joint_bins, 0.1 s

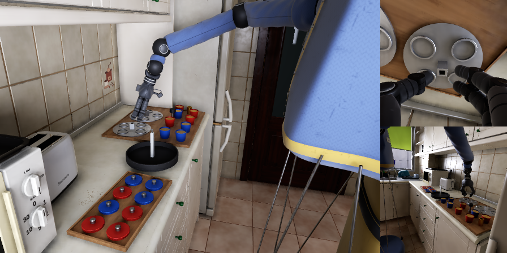R joints 90 49 -112 91 -47 -5 10, 894 -330 988, 31 18 -93, -52 86 -1, 35, tips 0 -30 177, 15 28 178, -15 28 178. Torso joints 900. Base. Camera 156 759 1462, 35 -86 -38, -92 -39 4

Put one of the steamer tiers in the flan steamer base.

126 125 128 122 128 132 125 60 128 128 128 128 128 128 128 128 128 128 128 128 128
